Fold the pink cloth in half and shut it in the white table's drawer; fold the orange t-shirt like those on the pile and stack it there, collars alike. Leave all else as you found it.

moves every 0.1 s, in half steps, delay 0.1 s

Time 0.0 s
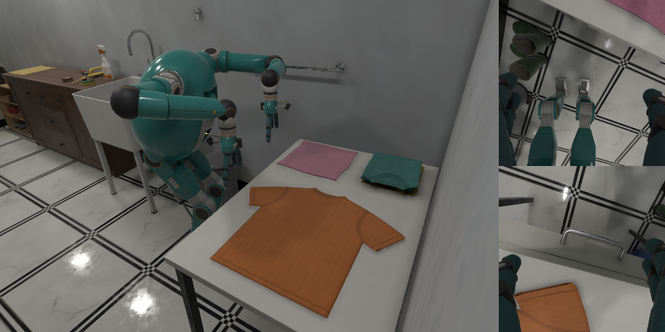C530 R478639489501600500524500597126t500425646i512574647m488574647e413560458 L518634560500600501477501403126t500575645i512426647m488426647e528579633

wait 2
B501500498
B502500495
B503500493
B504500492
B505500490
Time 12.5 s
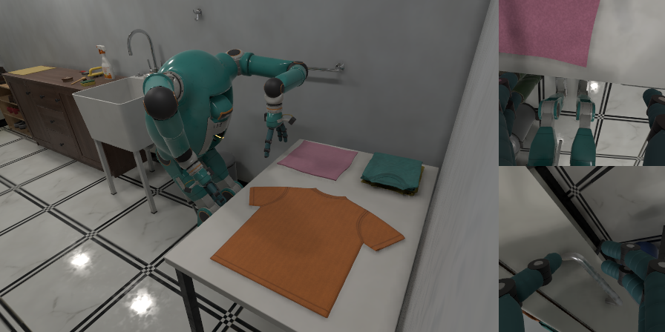C530 R466670483557577472474549583041t500470645i512528647m488528647e436563458 L520634524500600501450501413126t500575645i512426647m488426647e550579592

R494486467490498500500e455486492
R490484459487496500500e454482493
R488484456486494498500e448480493
R485482453484496500500e435482493
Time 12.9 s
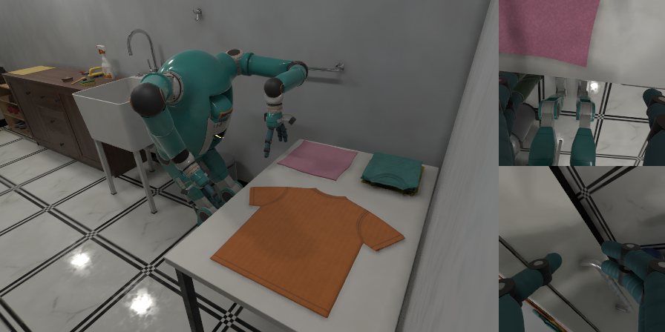C530 R465667475558575468472556578041t500470645i512528647m488528647e428559456 L520634524500600501450501413126t500575645i512426647m488426647e550579592

R481480451484496500500e428482493
R476480450483496501500e420484500
R473480453483494501500e415490506
R469484455483494501500e409494508
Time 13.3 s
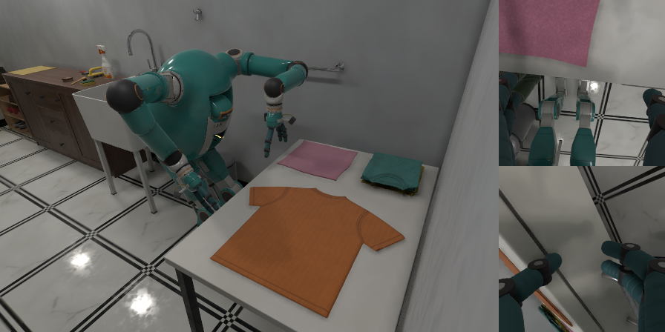C530 R460662465559570461469565570041t500470645i512528647m488528647e412556455 L520634524500600501450501413126t500575645i512426647m488426647e550579592

R469486461483494501500e403502513
R467490468483494501500e400510519
R464496475484494502500e401520523
R466504483486494501500e400530529
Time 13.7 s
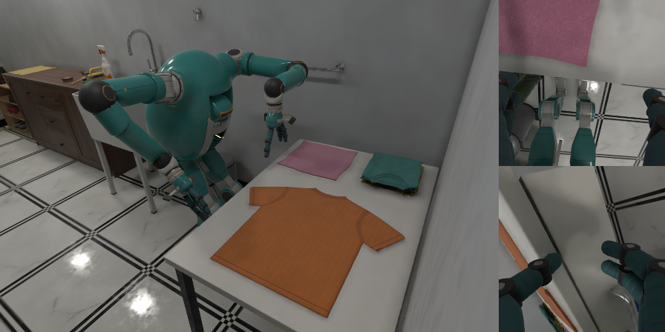C530 R454660456561566455465572560041t500470645i512528647m488528647e392556458 L520634524500600501450501413126t500575645i512426647m488426647e550579592

R472508494487492500500e401542536
R477516503489490499500e409552540
R483520514489490499500e415562545
R490526523492490499500e422570550
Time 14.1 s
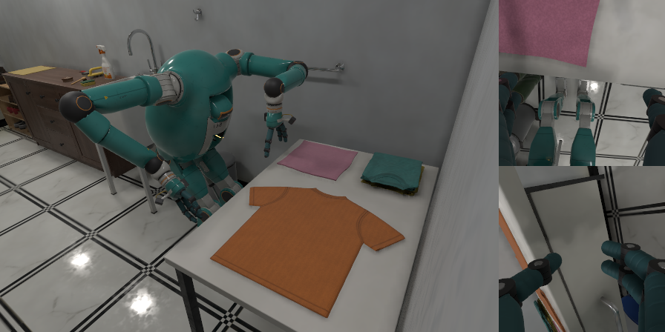C530 R448662455564561453462578550041t500470645i512528647m488528647e371564465 L520634524500600501450501413126t500575645i512426647m488426647e550579592

R499528531493488498500e428574555
R508530539493486495500e443582553
R520530548493486495500e455586556
R528528554493486495500e466588557
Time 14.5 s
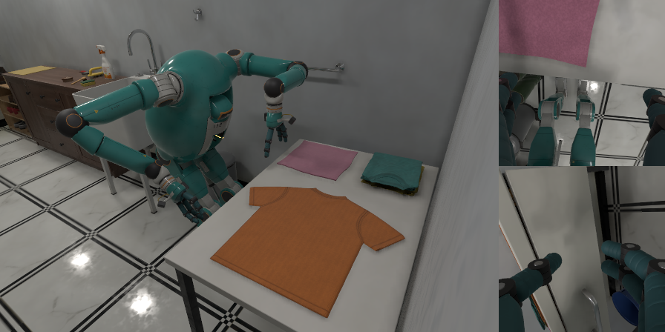C530 R448668463569557456460581542041t500470645i512528647m488528647e356581476 L520634525500600501450501413126t500575645i512426647m488426647e550579592

R536524558494484492500e475582556
R542524559495484491500e487584554
R547518559495486491500e494580553
R550512560495486491500e501574550
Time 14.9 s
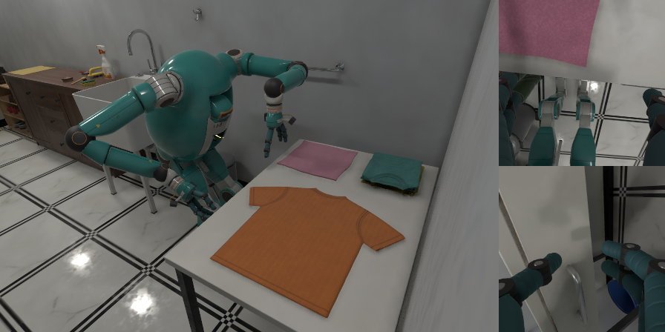C530 R457673475577551461461586534041t500470645i512528647m488528647e350599488 L520634524500600501450501413126t500575645i512426647m488426647e550579592

R552506558494486489500e507568548
R549506555494486489500e511562542
R548500551495488491500e514554537
R543496545497490492500e513546533
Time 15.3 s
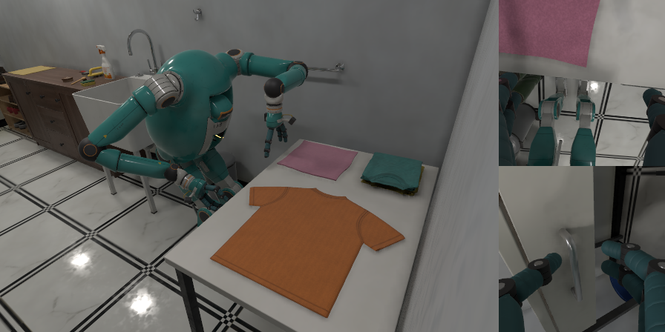C530 R469675489585542468465590525041t500470645i512528647m488528647e352617501 L520634524500600501450501413126t500575645i512426647m488426647e550579592

R538494538497490492500e514536527
R531496532497492492500e512528521
R524496524498494494500e511522517
R514496514
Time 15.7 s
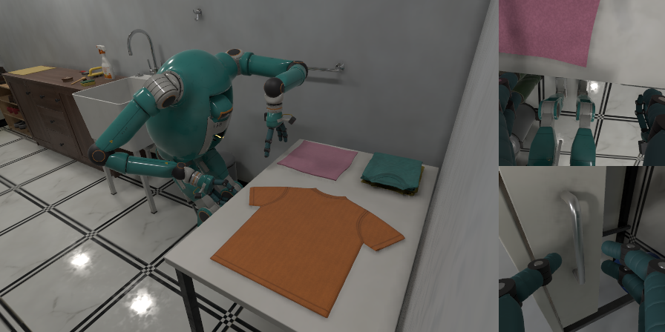C530 R475673496588537472468592521041t500470645i512528647m488528647e354623505 L520634524500600501450501413126t500575645i512426647m488426647e550579592

R506498508499498498500
hold
hold
hold
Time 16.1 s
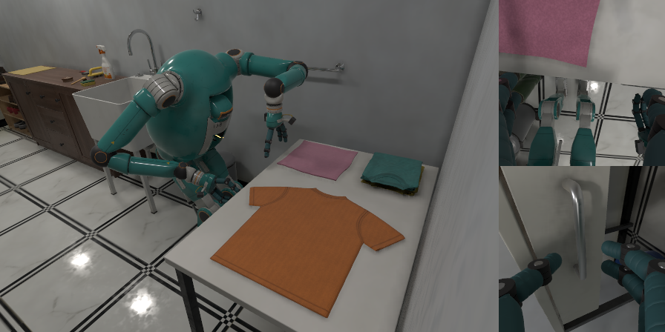C530 R477673498589536472469593520041t500470645i512528647m488528647e355625506 L520634524500600501450501413126t500575645i512426647m488426647e550579592

R502500499
R506502498
R510504497
R512504496
R510504497
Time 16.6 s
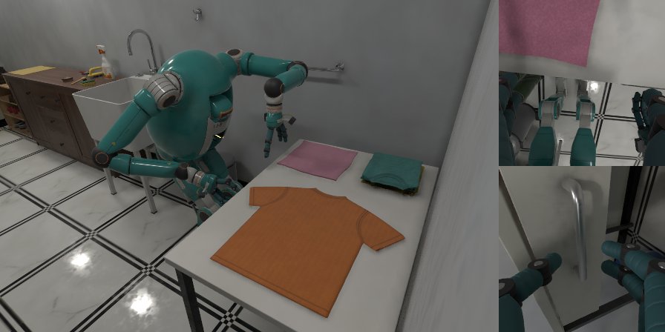C530 R479674497589536472469593520041t500470645i512528647m488528647e357626505 L520634524500600501450501413126t500575645i512426647m488426647e550579592

R510504497
R510504497
R510504497
R510504497
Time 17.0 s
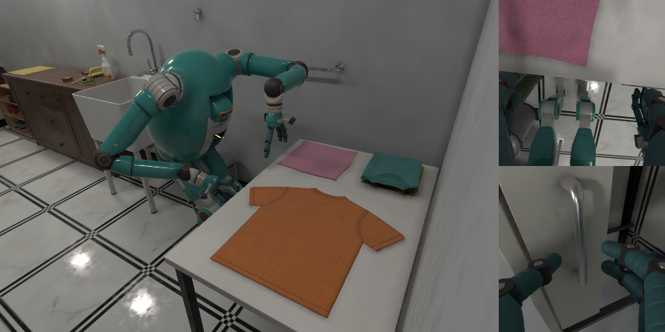C530 R480674497589536472469593520041t500470645i512528647m488528647e358627504 L520634524500600501450501413126t500575645i512426647m488426647e550579592

R510504497
R510504497
R510504497
R510504497
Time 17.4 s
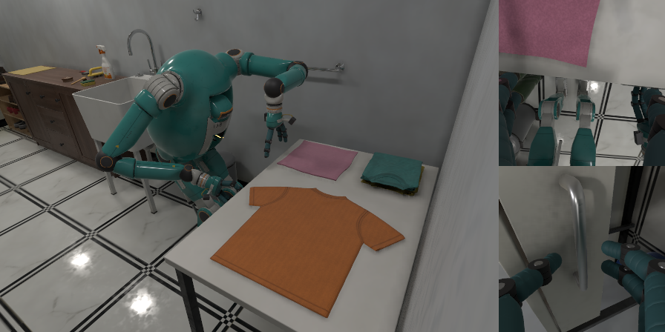C530 R483675496589536472469593520041t500470645i512528647m488528647e360629503 L520634524500600501450501413126t500575645i512426647m488426647e550579592

R510504497
R510504497
R509504495
R511504494
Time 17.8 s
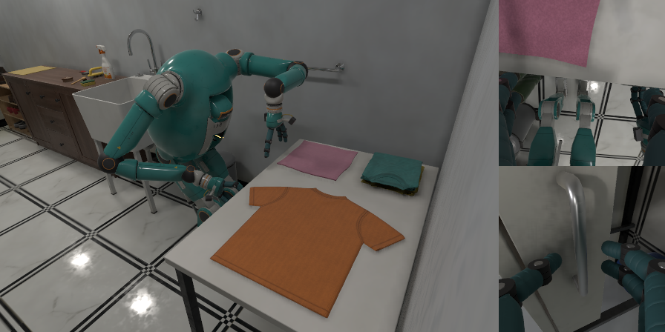C530 R485676495589536472469593520041t500470645i512528647m488528647e363630502 L520634524500600501450501413126t500575645i512426647m488426647e550579592

R512504496
R510504497
R509502498
hold
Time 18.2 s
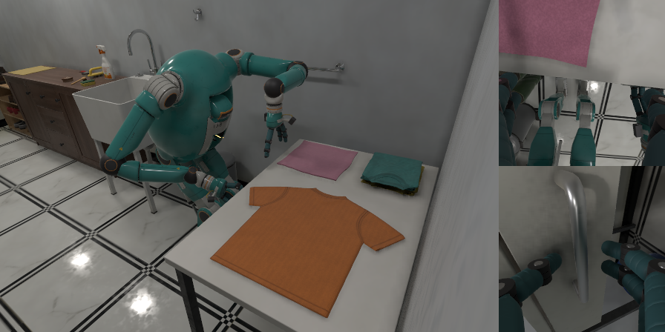C530 R487677494589536472469593520041t500470645i512528647m488528647e365632501 L520634524500600501450501413126t500575645i512426647m488426647e550579592

hold
Rt500501500i500498500m500498500
Rt500504500i500495500m500495500
hold
Rt500504500i500495500m500495500
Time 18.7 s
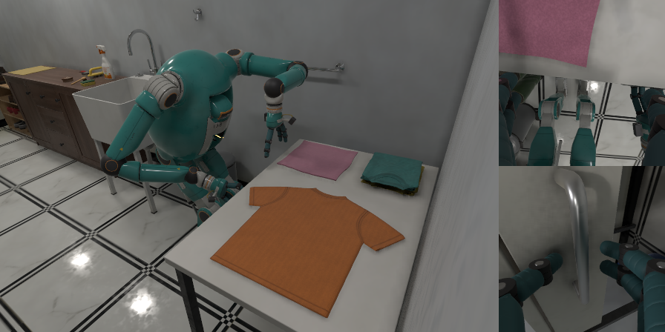C530 R488677494589536472469593520037t500472645i512526647m488526647e365632500 L520634524500600501450501413126t500575645i512426647m488426647e550579592

Rt500504500i500495500m500495500
Rt500504500i500495500m500495500
R500502500t500504500i500495500m500495500
Rt500504500i500495500m500495500
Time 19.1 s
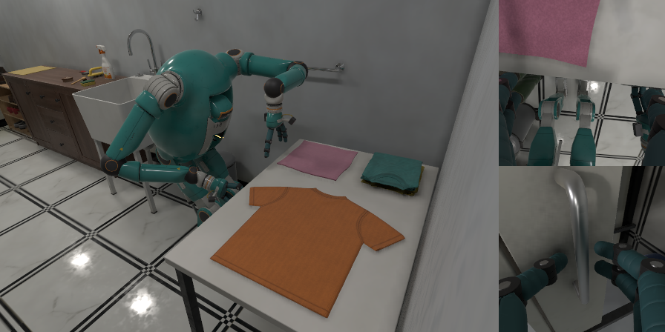C530 R488677494589536472469593520026t500477645i512520647m488520647e365632500 L520634524500600501450501413126t500575645i512426647m488426647e550579592

R500500500t500504500i500495500m500495500
Rt500504500i500495500m500495500
Rt500504501i500494500m500494500
Rt500504501i500494500m500494500
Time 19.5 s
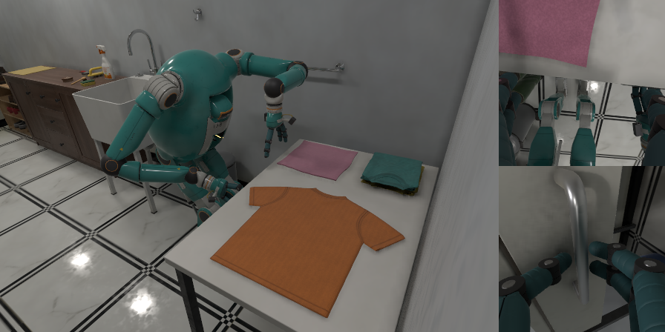C530 R488677494589536472469593520016t500481645i512515647m488515647e365632500 L520634524500600501450501413126t500575645i512426647m488426647e550579592

Rt500505500i500494500m500494500
Rt500506500i500494500m500494500
Rt500506500i500494500m500494500
Rt500505500
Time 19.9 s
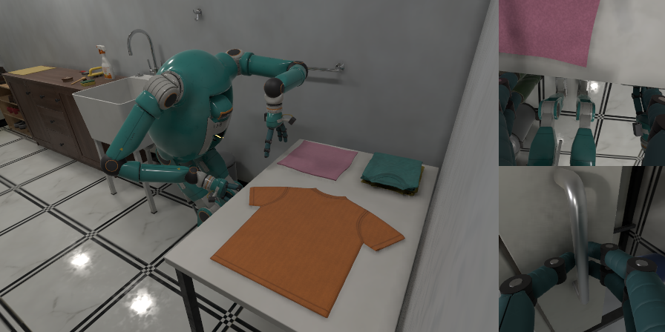C530 R488677494589536472469593520004t500487646i512508647m488508647e365632500 L520634524500600501450501413126t500575645i512426647m488426647e550579592

Rt500506500
Rt500502499i500498499m500497499
Rt500510495i500492496m500490495
Rt500515491i500487493m500485492
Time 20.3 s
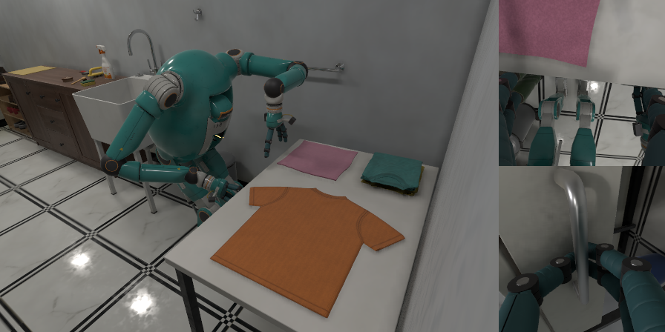C530 R488677494589536472469593520000t500492645i512503646m488506647e366632500 L520634524500600501450501413126t500575645i512426647m488426647e550579592

Ri500489494m500486493
Rt500516491i500488494m500485492
R495500504t500519489i500486493m500484491
R494500505t500521487i500484491m500482490
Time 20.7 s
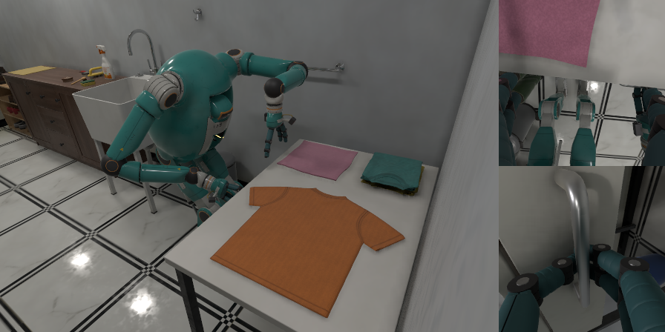C530 R488677494589536472469593520000t500495643i512500644m488503646e366632500 L520634524500600501450501413126t500575645i512426647m488426647e550579592

R489498506t500523484i500482489m500480488
R488498507t500525482i500480487m500478486
R488498507m500478487
R488498507
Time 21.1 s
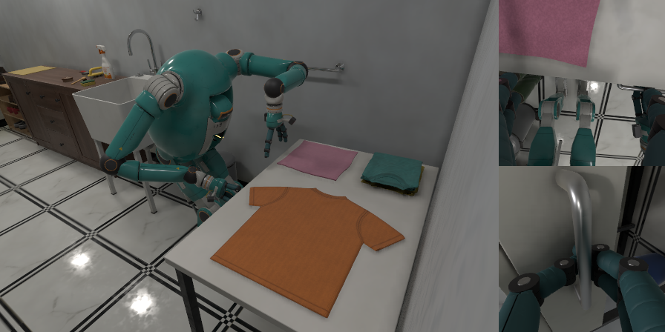C530 R486677495589536472469593520000t500498642i512499643m488501644e364631502 L520634524500600501450501413126t500575645i512426647m488426647e550579592

R486500508t500523484i500481489
R486500508
R488498507
R488498507
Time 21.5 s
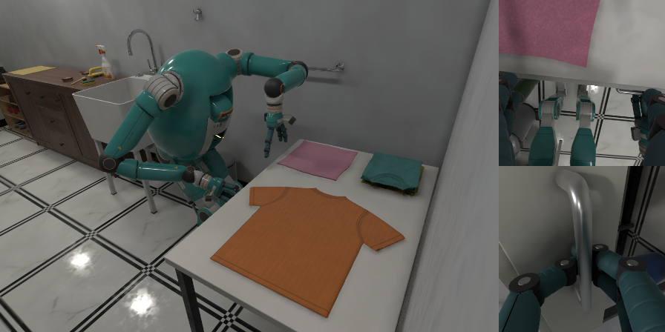C530 R484677497589536472469593520000t500498641i512498643m488500644e362631503 L520634524500600501450501413126t500575645i512426647m488426647e550579592

R488498507
R488498507
R488498507
R488498507
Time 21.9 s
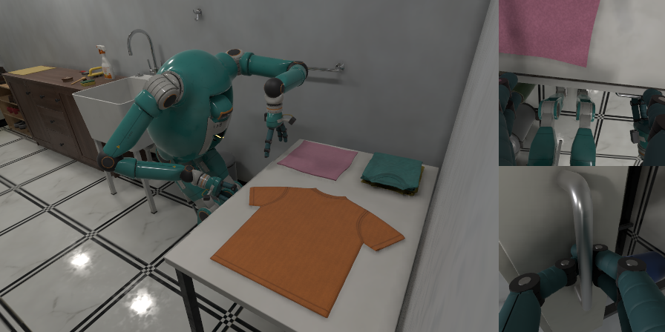C530 R482677498589536472469593520000t500499641i512497643m488500644e360630505 L520634524500600501450501413126t500575645i512426647m488426647e550579592

R488498507
R488498507
R488498507
R488498507
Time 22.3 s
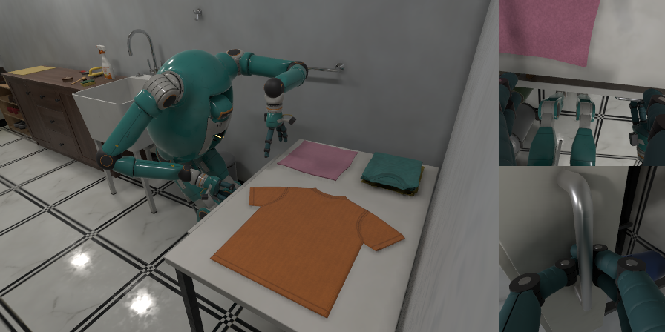C530 R480677499589536472469593520000t500499641i512497643m488500644e359629508 L520634524500600501450501413126t500575645i512426647m488426647e550579592

R486498508
R486498508
R488498507
R488498507
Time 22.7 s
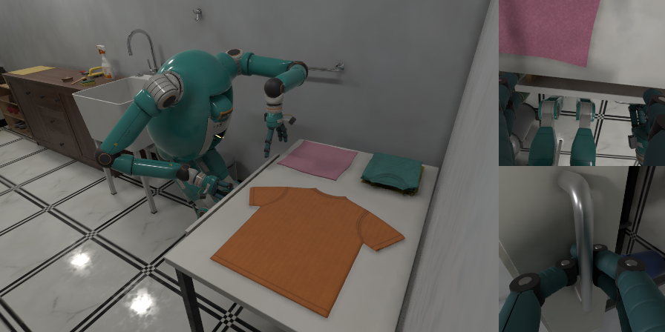C530 R478677501589536472469593520000t500499641i512497643m488500644e357628510 L520634524500600501450501413126t500575645i512426647m488426647e550579592

R488498507
R488498507
R488498507
R488498507
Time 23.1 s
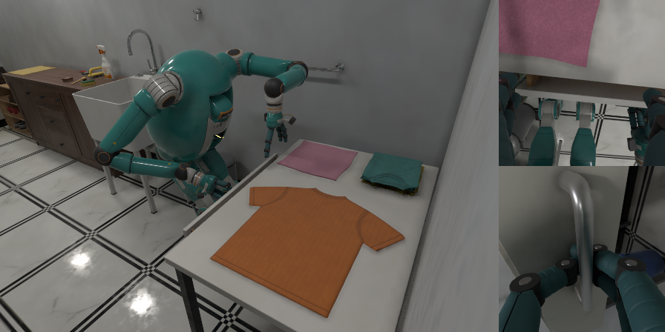C530 R476677502589536472469593520000t500499641i512497643m488500644e355627512 L520634524500600501450501413126t500575645i512426647m488426647e550579592

R488498507
R488498507
R488498507
R488498507
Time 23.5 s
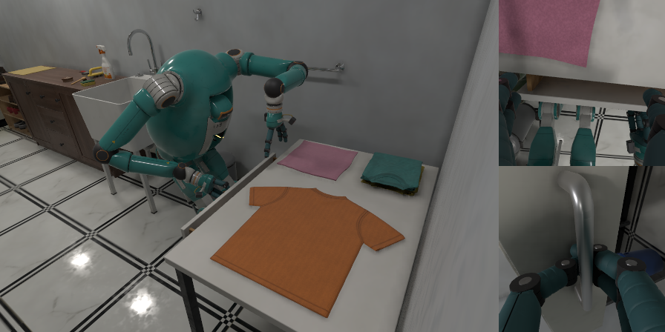C530 R473677504589536472469593520000t500499641i512497643m488500644e353626515 L520634524500600501450501413126t500575645i512426647m488426647e550579592

R488498507
R486498508
R486498508
R488498507
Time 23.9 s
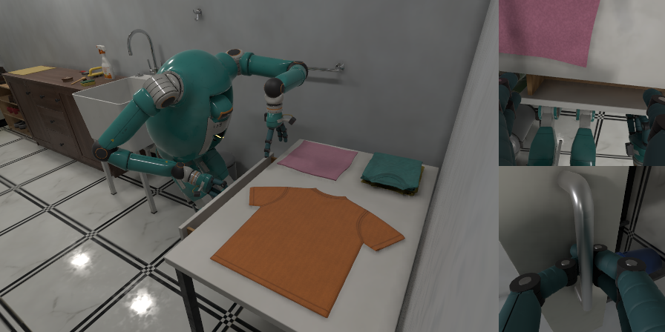C530 R472677505589536472469593520000t500499641i512497643m488500644e351625518 L520634524500600501450501413126t500575645i512426647m488426647e550579592

R488498507
R488498507
R488498507
R488498507
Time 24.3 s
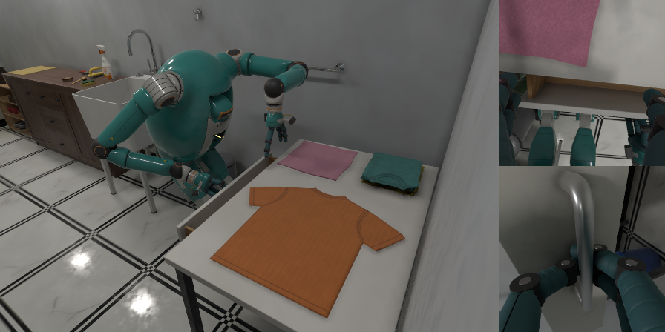C530 R470677506589536472469593520000t500499641i512497643m488500644e350624521 L520634524500600501450501413126t500575645i512426647m488426647e550579592

R488498507
R488498507
R488496507
R488496507
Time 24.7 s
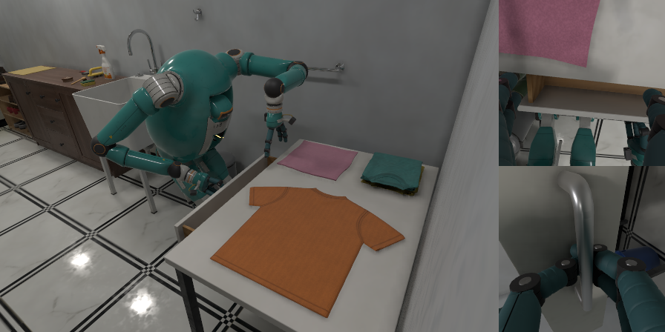C530 R467677508589536472469593520000t500499641i512497643m488500644e348623523 L520634524500600501450501413126t500575645i512426647m488426647e550579592

R488498507
R488498507
R488496507
R488496507
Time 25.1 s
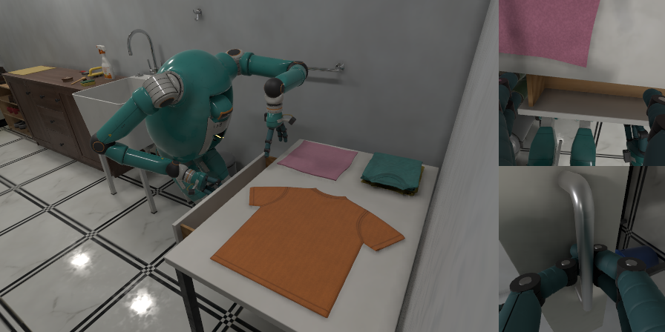C530 R465677509589536472469593520000t500499641i512497643m488500644e347621526 L520634524500600501450501413126t500575645i512426647m488426647e550579592

R488496507
R488496507
R488496507
R488498507
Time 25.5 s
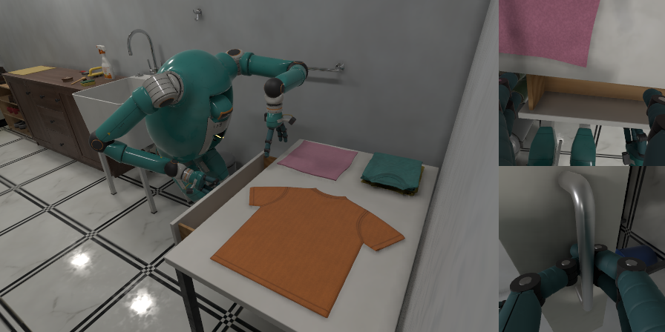C530 R463677510589536473468593520000t500500641i512497643m488501645e346620527 L520634524500600501450501413126t500575645i512426647m488426647e550579592

R488496507
R488496507
R488496507
R488496507
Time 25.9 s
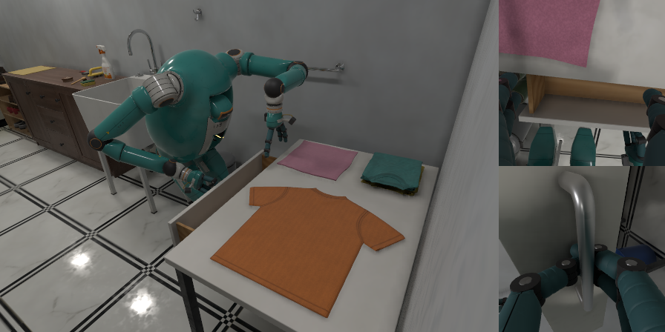C530 R461677512589536472468593520000t500500641i512497643m488501645e345618527 L520634524500600501450501413126t500575645i512426647m488426647e550579592

R488496507
R488496507
R488496507
R486496508m500478487
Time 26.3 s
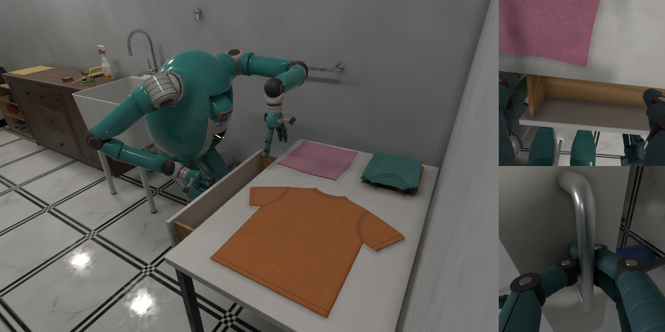C530 R459677513589536472468593520000t500500641i512497643m488501645e344616527 L520634524500600501450501413126t500575645i512426647m488426647e550579592

R486496508
R488496507
R488496507
R488496507
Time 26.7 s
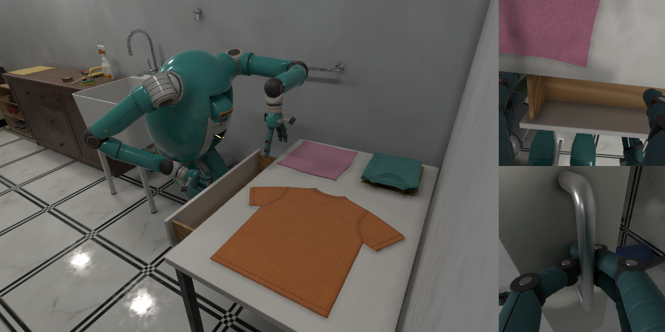C530 R457677515589536472468593520000t500500641i512497643m488501645e343615526 L520634524500600501450501413126t500575645i512426647m488426647e550579592

R488496507
R489496509
R488496507
R488496507
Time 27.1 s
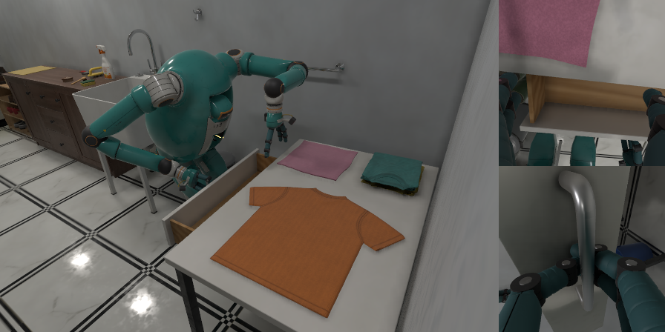C530 R455677516589537472468593520000t500500641i512497643m488501645e342613525 L520634524500600501450501413126t500575645i512426647m488426647e550579592

R488496507
R486496508
R487496510
R489496509
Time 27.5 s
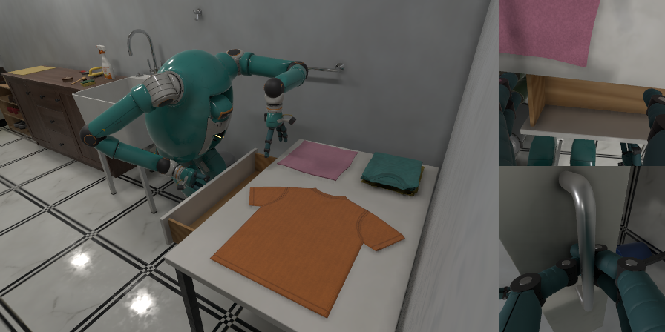C530 R453677517589537472468593520000t500500641i512497643m488501645e341612524 L520634524500600501450501413126t500575645i512426647m488426647e550579592

R488496507
R488496507
R489496509
R489496509
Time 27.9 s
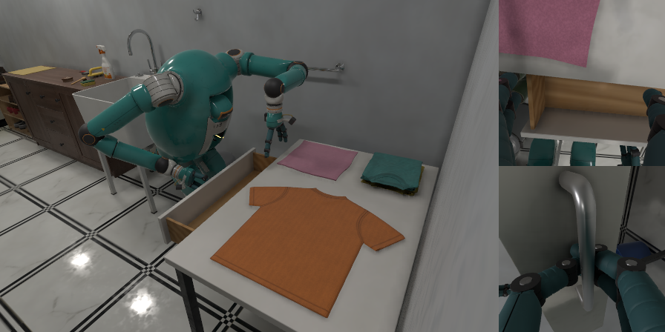C530 R451677519589537472468593520000t500500641i512497643m488501645e341610523 L520634524500600501450501413126t500575645i512426647m488426647e550579592

R486496508
R486496508
R489496509
R489494509
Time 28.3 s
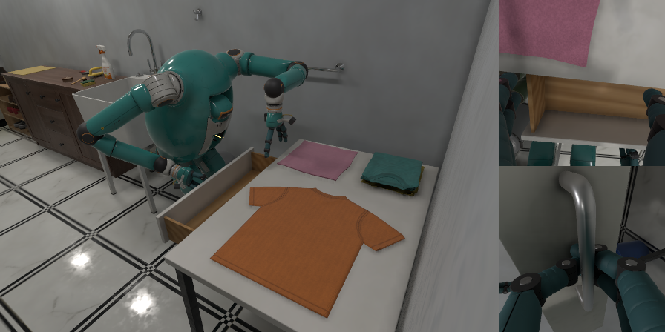C530 R448677520589537472468593520000t500500641i512497643m488501645e340609523 L520634524500600501450501413126t500575645i512426647m488426647e550579592

R489494509
R489496509
R488496507
R486494508
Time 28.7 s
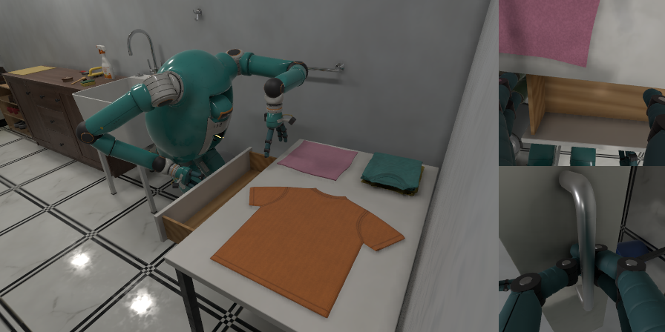C530 R446677521589537472468593520000t500500641i512497643m488501645e340608522 L520634524500600501450501413126t500575645i512426647m488426647e550579592

R487494510
R489496509
R489496509
R489494509
